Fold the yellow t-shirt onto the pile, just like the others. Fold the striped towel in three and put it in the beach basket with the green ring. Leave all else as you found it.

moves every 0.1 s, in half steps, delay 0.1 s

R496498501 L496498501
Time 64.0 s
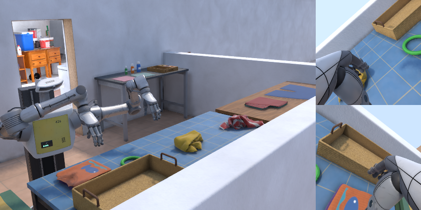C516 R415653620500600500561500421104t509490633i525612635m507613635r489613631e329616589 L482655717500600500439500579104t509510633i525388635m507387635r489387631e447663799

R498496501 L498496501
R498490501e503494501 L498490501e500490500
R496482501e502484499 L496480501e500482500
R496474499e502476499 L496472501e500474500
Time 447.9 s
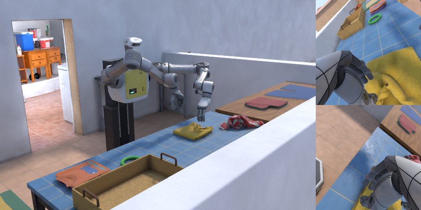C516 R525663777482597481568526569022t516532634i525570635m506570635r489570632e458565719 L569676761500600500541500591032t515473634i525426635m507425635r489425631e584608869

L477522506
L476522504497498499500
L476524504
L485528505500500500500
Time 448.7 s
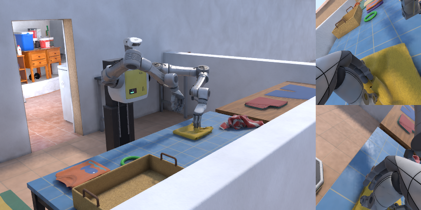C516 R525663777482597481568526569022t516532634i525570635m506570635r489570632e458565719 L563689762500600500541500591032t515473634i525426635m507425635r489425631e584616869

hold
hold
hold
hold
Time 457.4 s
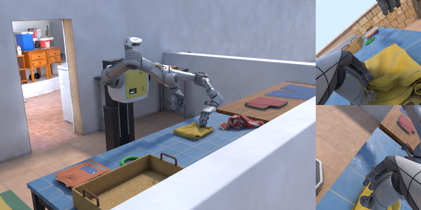C516 R526663777482597482568525569022t516532634i525570635m506570635r489570632e458565719 L575691769479594473559534574020t516467635i524431636m506431635r489431631e581631881

R516504512505500496500 L514502512500506500500e501502489
R514504512503500497500 L514502512500506500500
R514502512503500497500 L516500512500506500500
R515502514503500495500 L515500514500506500500
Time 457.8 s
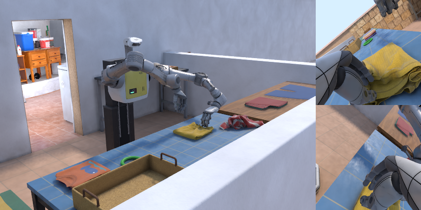C516 R530664780484598485568522570022t516532634i525570635m506570635r489570632e461568720 L579692772478594474562534571020t516467635i524431635m506431635r489431631e581631880

R515502514503500495500 L515500514500506500500
R514504512505500496500 L514502512502506499500
R514502510 L514502510502506499500
R508502506501500497500 L508498506
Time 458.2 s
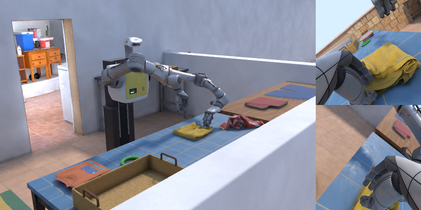C516 R534665783487598488569518570022t516532634i525570635m506570635r489570632e463570721 L582693775476594476565534568020t516467635i524431635m506431635r489431631e581632880

hold
hold
hold
hold
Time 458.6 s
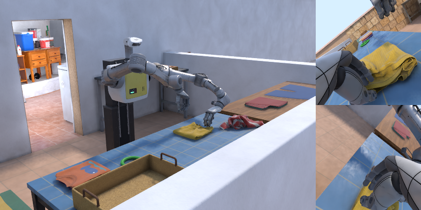C516 R535665784488598488569518571022t516532634i525570635m506570635r489570632e464571721 L583693775476594476566534567020t516467635i524431635m506431635r489431631e581632879

hold
L497500499
R496498501
L497498499
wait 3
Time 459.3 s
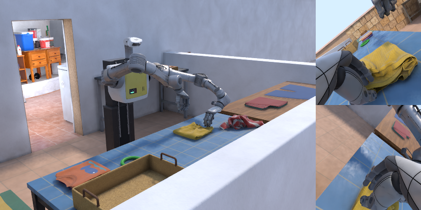C516 R535665784488598488569517571022t516532634i525570635m506570635r489570632e464571721 L583693775476594476566534567020t516467635i524431635m506431635r489431631e581633879

R516506505501500497500t499496500i500504500m500504500r500504500e515510508 L501482497506500494500t500503500i501497500m500497500r500497500
R535514510503500497500t499492500i500507500m500507500r500508500e528522514 L506468492513500487500t499506500i501494500m500494500r500493500
R543518509505500496500t498489500i500510500m500510500r500510500e532530515 L508462491516500484500t499509499i500491500m500491500r500490500
R543518509t498489500i500510500m500510500r500510500e529532512 L506462492517500482500t498511499i500489500m500490500r500489500
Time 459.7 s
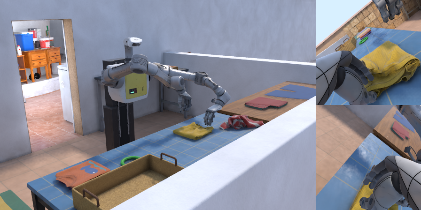C516 R540667785489599489569516571032t515527634i525575635m506575635r489576632e467572723 L585689774481597482567526569028t515471635i525427635m507427635r489426631e582629877

R541516510503500495500m500507500e530534514 L506462492517500482500t499509500i500491500m500491500r500491500
R542516512503500495500e530538514 L505464490518500484500t499506500
R542516512504500494500e528536514 L505464490516500484500
R543516509 L505462490515500482500
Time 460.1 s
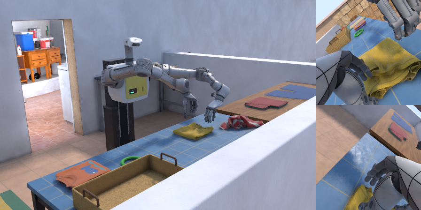C516 R550671787491599492569512571049t513518634i525583635m506583635r489584632e473579726 L587682773494600494570508571048t513481634i525417636m507417635r489416631e583620873

R543516509503500495500 L506464492517500482500
R539514510503500495500 L504466492516500484500
R521510506 L500478494510500491500
R505502503501500497500
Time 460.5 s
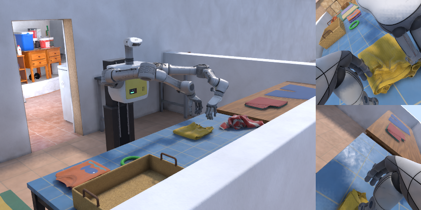C516 R559675789493600494569509572050t513518634i525583635m506584635r489584632e479586729 L589676771505600505570494571049t513482634i525417636m507416635r489416631e584612868

L498496501
hold
hold
hold
R501514502495500504500 L492514496490500509500
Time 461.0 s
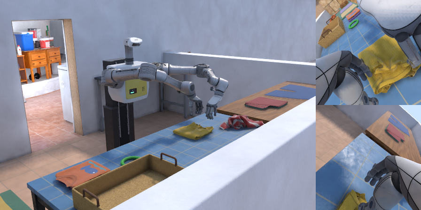C516 R560675789494600494569508572050t513518634i525583635m506584635r489584632e479586729 L590675771506600506570492571049t513482634i525417636m507416635r489416631e584611867

R502530506490500508500 L489530491482500516500e498534507
R505538509489500510500 L489538491477498520500
R505536509489500510500 L489536491478498522500
R504536507487500511500e529516539 L487538492478500522500
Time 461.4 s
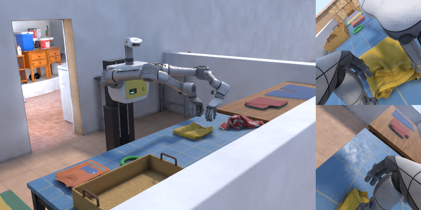C516 R561681790489599489569516571050t513518634i525583635m506584635r489584632e483589734 L588680769496600495569506572049t513482634i525417636m507416635r489416631e584617869

R502534506489500510500 L486538490479500519500
R499532504494500506500 L489534493487500513500
R497530499 L492530496
R495528497 L495528497
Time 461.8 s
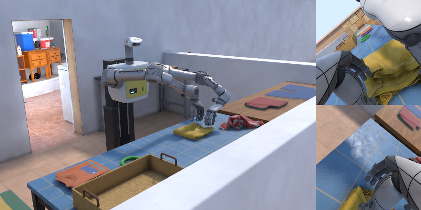C516 R562688791482597482567526570050t513518634i525583635m506584635r489584632e488593740 L585688767482597482567525570049t513482634i525417636m507416635r489416631e582628870

R495528497499500498500 L495528497
R496528499 L495528497
R496526499 L496526499
R496516499 L496516501
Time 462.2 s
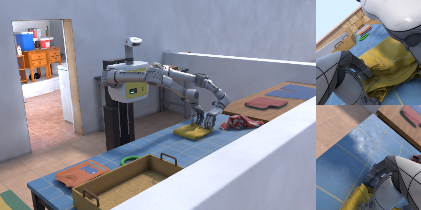C516 R562695791482597481567526570050t513518634i525583635m506584635r489584632e489597741 L585695766482597482567526570049t513482634i525417636m507416635r489416631e581632869

hold
L496500499
hold
Lt500501500
hold
R496498499t501504500i500497500m500497500r500496500 Lt501496500i500504500m500504500r500503500
R496500499t501506500i500496500m500495500r500495500 L496500499i500505500m500505500r500505500
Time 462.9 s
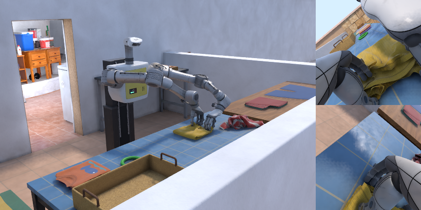C516 R561697791482597481567526569050t513518634i525583635m506584635r489584632e489599741 L585697766482597482567525570049t513482634i525417636m507416635r489416631e581633868

R495500497i500496500r500495500 L495500497i500505500m500505500r500505500
Rt501504500i500496500m500495500r500494500 L495500497t501496500i500505500m500505500r500505500
Rt501503500i500496500m500495500r500494500 Li500505500m500505500r500505500
R496500499t501503500i500496500m500495500r500494500 L494500500t501497500i500506500m500505500r500505500
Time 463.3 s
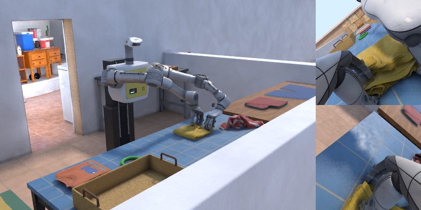C516 R561697790482597481567526570039t514523634i525579635m506578635r489578632e489599740 L585697766482597482567525570040t514478634i525422636m507422635r489421631e581633868

R495500497t501503500i500496500m500495500r500494500 L493500498t500497500i500506500m500505500r500505500
Rt501503500i500496500m500495500r500494500 Lt501497501i500506500m500505500r500505500
R495498497t501504500i500496500m500495500r500494500e501500502 L495500497t501497501i500506500m500505500r500505500
Ri500496500m500495500r500494500 Lt501496500i500506500m500506500r500505500
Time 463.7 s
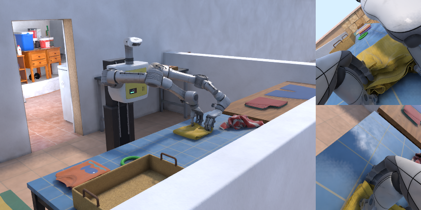C516 R561698790482597481567526570030t515527634i525574635m506572635r489570632e489599740 L584698766482597482567525570030t514475634i525429636m507428636r489428631e581633868

R496500499t501504500i500496500m500495500r500494500 L496502499t501494500i500506500m500506500r500505500
R495500497t501504500i500496500m500495500r500494500 L495502497t501494500i500507500m500506500r500505500
R495500497t501504500i500496500m500495500r500494500 L495502497t501495500i500507500m500506500r500505500
R495500497t501504500i500496500m500495500r500494500 Lt501494500i499507499m500507499r500505500
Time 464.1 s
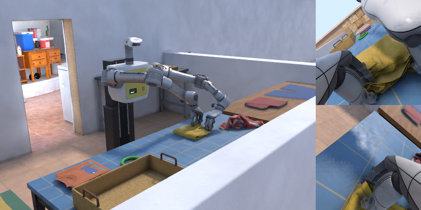C516 R560698790482597481567526570021t515530634i525569635m506566635r489563632e489598740 L584698765482597482567525570019t515470635i525436636m507434636r489434631e581633868

Rt501504500i500496500m500495500r500494499 L496502499t501494500i499508499m500507499r500505500
R496500499t501505500i500496500m500494499r500494499 L496502499t501493500i499508499m500507499r500505500
R495500497t501505500i500496500m500494499r500494500 L496502499t501492499i500507499m500506499r500505500
R495500497t501506500i500495500m500494500 L496504499t502491499i500507498m500507499r500505500
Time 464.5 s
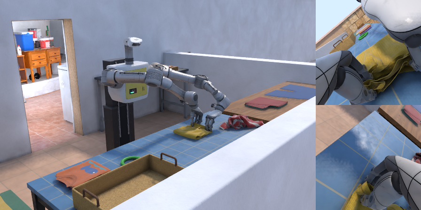C516 R560698789482597481567526569012t516534634i525564635m506560636r489555631e489598740 L583698765482597482567526570010t516466635i525442637m507439636r489440632e581634867

R495500497t501506500i500495500m500494500 L496504499t501488497i498507498m499505498r500507500
Rt501507499i500495500m500493499 Lt503474491i496515494m499509496
R496502499t501504499i500494500 L496506501t505461482i494522489m499513493
R495502497i499494500m500496499 L496506499t505459480i493523489m499514493
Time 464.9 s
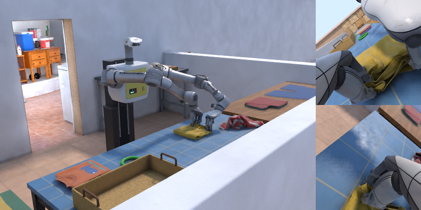C516 R560698789482597481567526569006t516535635i525559636m507556637r489552632e488598739 L583698764482597482567526570004t516463635i526446636m506442636r489447632e581634867

R495502497i499493499m499497498 Lt505459480
Rt502514497i498495498m499494497 Lt505460480
Rt503528490i497488494m499490495 Lt505459480i493523488
Rt505540482i496482490m499486493 L498506501500500500500t505459480
